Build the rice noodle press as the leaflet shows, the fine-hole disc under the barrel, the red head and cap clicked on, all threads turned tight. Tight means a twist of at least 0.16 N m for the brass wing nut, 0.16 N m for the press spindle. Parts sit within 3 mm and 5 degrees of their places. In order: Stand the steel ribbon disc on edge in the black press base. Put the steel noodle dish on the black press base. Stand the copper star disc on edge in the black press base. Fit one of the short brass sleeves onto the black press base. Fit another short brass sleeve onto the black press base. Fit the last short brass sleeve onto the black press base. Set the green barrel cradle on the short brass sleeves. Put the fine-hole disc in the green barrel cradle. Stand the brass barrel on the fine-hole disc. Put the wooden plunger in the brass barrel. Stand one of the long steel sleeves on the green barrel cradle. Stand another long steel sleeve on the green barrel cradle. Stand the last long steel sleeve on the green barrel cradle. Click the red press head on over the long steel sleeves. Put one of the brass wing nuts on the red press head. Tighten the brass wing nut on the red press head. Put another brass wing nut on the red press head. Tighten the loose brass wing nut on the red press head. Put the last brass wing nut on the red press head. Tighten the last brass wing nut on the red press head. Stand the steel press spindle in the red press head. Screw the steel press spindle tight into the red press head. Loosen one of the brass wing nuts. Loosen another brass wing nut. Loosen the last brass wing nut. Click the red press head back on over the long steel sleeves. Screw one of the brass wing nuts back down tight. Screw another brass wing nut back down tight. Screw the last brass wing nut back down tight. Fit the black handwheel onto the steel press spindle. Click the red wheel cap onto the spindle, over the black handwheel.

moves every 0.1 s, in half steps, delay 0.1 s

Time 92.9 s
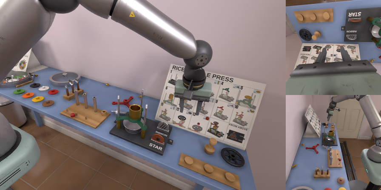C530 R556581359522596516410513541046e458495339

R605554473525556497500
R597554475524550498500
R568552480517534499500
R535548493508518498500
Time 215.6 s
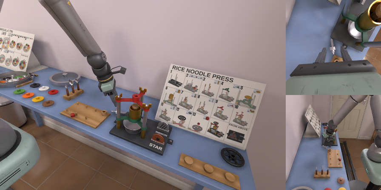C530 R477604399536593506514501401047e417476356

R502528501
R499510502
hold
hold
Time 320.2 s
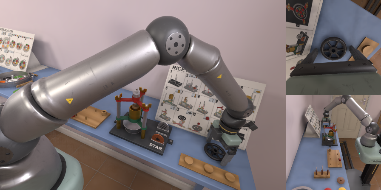C530 R588622349499600500510500401107e514514332

hold
R500500500500500500460
R500500500500500500460
R500500500500500500460
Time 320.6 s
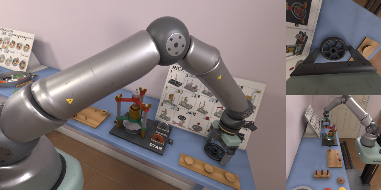C530 R588622349499600500510500401089e514514332

R500500500500500500490
R500500500500500500490
R500500500500500500490
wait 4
R500480500
R495458501
R474434508
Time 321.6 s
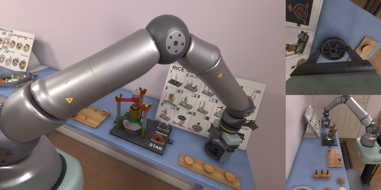C530 R588619349500600500510500401089e514513332

R452418513
R433412518
R424414522
R421416522499498502500
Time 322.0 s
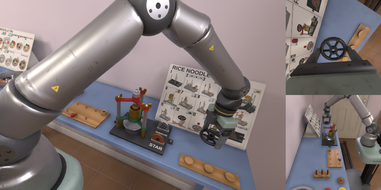C530 R576602352500600500510500401089e503499331

R419416521
R419416521
R421418522
R421418522
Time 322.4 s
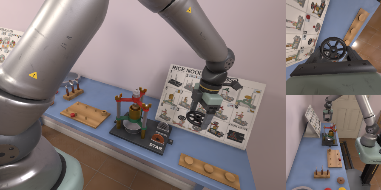C530 R559583357500600500511500401089e486484330

R418418523
R416422524499498502500
R410430525
R402446527
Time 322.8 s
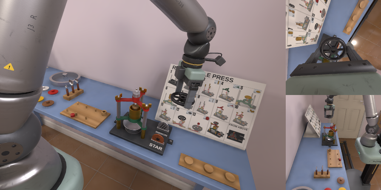C530 R541566362500600500512500401089e469474325

R394462529
R390478531500498500500
R390490531
R400496526
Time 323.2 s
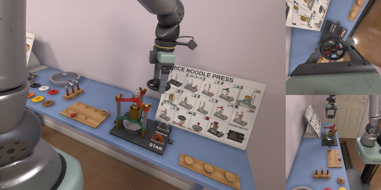C530 R517559369500600500513500401089e453468317

R416500524501498503500
R440502518
R468506511
R488518504
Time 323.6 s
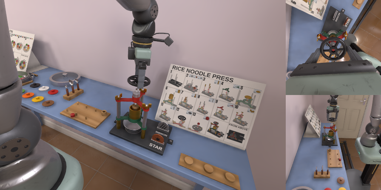C530 R501559373500600500513500401089e445466312

R497528501
R500522500
R500508500
R500502500
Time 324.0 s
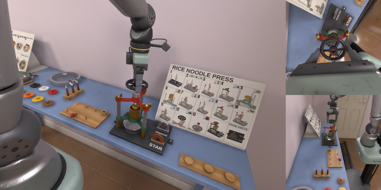C530 R500563374499600500513500401089e446466313

hold
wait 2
R500514500
R500526500
R500526500
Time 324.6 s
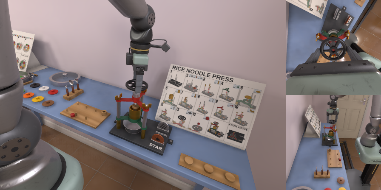C530 R500565374499600500513500401089e446466314

R500520500
hold
R500504500
hold
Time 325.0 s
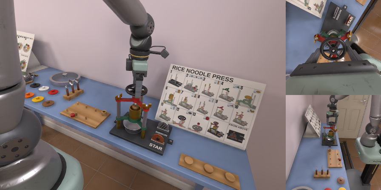C530 R500569374499600500513500401089e447467315

hold
R500506500
R500510500
R500510500
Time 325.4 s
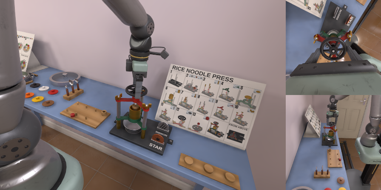C530 R500570374499600500513500401089e448467315

R500506500498500499514
hold
hold
hold
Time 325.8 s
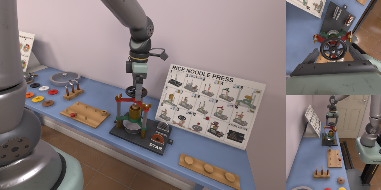C530 R500571374500600499513499401103e448467316

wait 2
R500480500
R500460500
R500452500
R497456501500500500460
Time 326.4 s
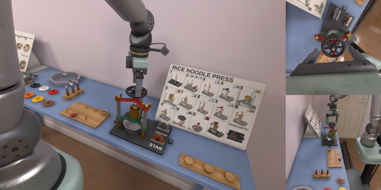C530 R500566374500600499513499401103e447466314

R485474502500500500460
R466490505500498500460
R434498512500494500475
R405502515500490500500
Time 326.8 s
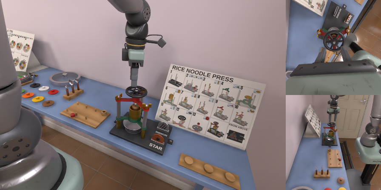C530 R495561375500600499515499401038e443466311

R389510517500490500500
R390522520500490500500
R395538518502490501500
R401554517502492501500
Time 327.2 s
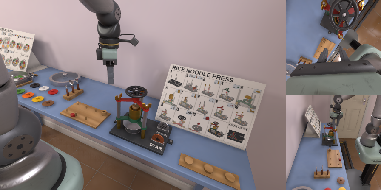C530 R471564379500600499522499403038e437465306

R409568515500492500500
R413576515499492502500
R416580515501492503500
R419580514502492501500
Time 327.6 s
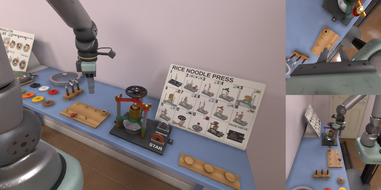C530 R451580382500600499528499404038e438466311

R420582512500494500500
R419582514500494500500
R422580513502492501500
R430574511502494501500
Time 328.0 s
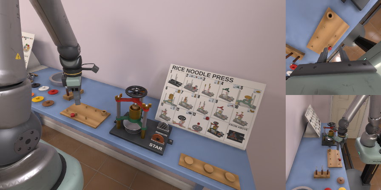C530 R433598385501600499533499406038e440468327

R454564507502496501500
R479550504
R493528500
Re507506511
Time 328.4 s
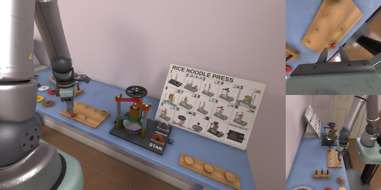C530 R425611387500600500536500407038e438474342

R500500500
R502500501
hold
hold
hold
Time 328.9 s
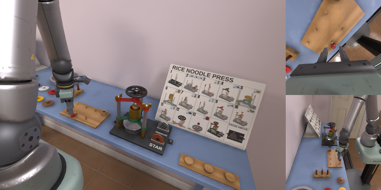C530 R424611387500600500536500407038e439474344

R500520500
R502538501
R502540501
R500528500
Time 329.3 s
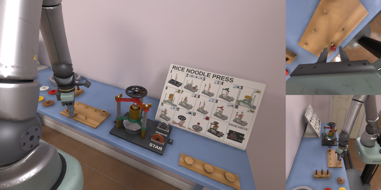C530 R425617387500600500536500407038e439476348

R498514499500498500500
R500504500
R500500500500500500500
R500500500500500500462
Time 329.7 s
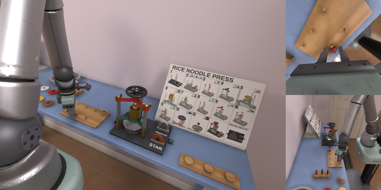C530 R425619387500600500536500407038e438479351

hold
hold
hold
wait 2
R502480501
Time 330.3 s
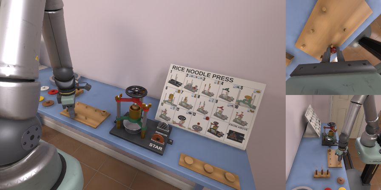C530 R424619387500600500536500407019e438479351

R504458500
R524434496
R547416491
R566410488
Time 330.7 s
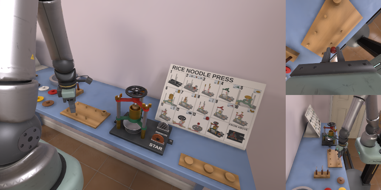C530 R428608387500600500536500407019e440474343

R573412488
R574414489
R576414487
R576414487
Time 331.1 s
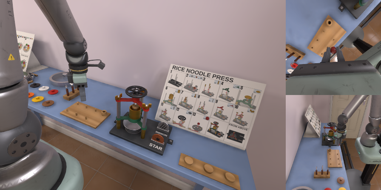C530 R444588384500600500536500407019e441467321

R576414487
R578416487498498499500
R581420486
R590430487
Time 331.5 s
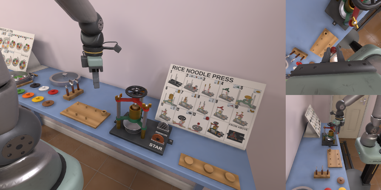C530 R461570380500600500537500407019e436465307

R598444485
R606466483
R609484482
R604494483
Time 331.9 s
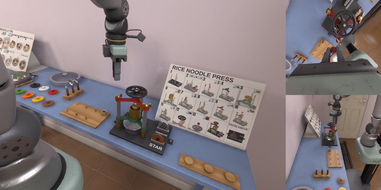C530 R483559377500600500537500407019e437465306

R588498486
R560502490501498498500
R532506494
R513518498
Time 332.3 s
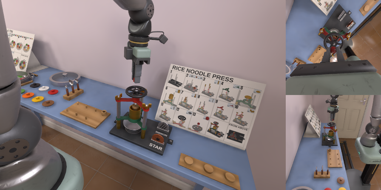C530 R499559374500600500538500408019e444466311

R504528500
R500522500
R498510499
hold
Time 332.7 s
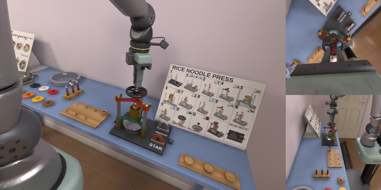C530 R500563374500600500538500408019e446466313

hold
hold
R499508502
R499516502
R500518500499500502500
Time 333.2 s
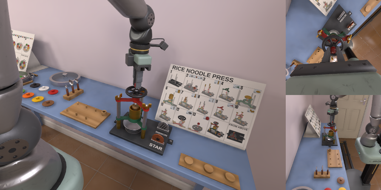C530 R500565374500600500538500408019e446466313

R498514499
hold
hold
R500500500
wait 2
R500504500
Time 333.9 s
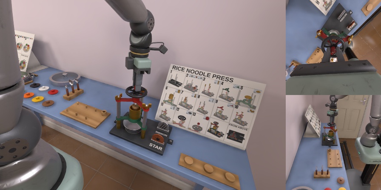C530 R500567374500600500538500408019e447466314

R500510500
R500514500
R500514500
R500514500
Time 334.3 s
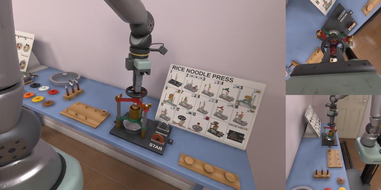C530 R500568374500600500538500408019e447466314

hold
hold
R500504500
R500496500
R500494500
hold
hold
R500500500
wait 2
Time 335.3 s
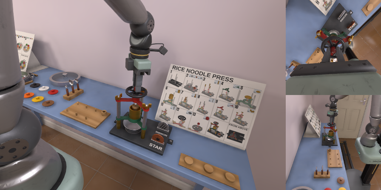C530 R500568374500600500538500408019e447466314

hold
R500500500500500500517
hold
hold
hold
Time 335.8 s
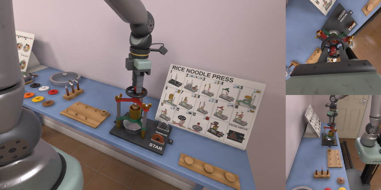C530 R500568374500600500538500408036e447466314

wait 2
R500480500
R498460499
R492440493
R486432484
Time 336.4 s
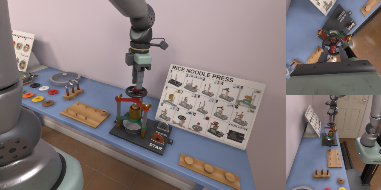C530 R500562373500600500538500408036e446466313

R467438461
R449452441500500500534
R438462432
R440470433
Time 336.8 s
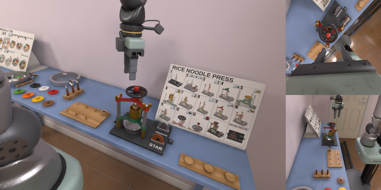C530 R492549364500600500538500408066e435465301

R453478446
R468486464
R483494482
R492498493
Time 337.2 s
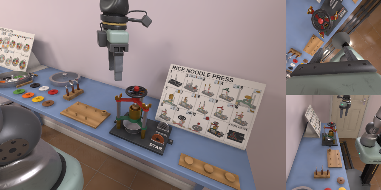C530 R482545354500600500538500408070e423467288

R499500497
hold
hold
hold
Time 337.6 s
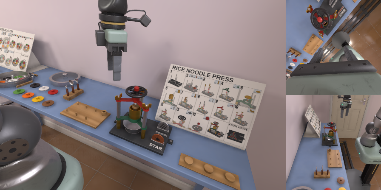C530 R482545353500600500538500408070e423467288

hold
hold
hold
hold
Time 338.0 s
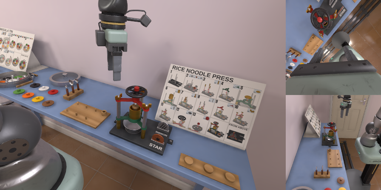C530 R482545353500600500538500408070e423467288

done
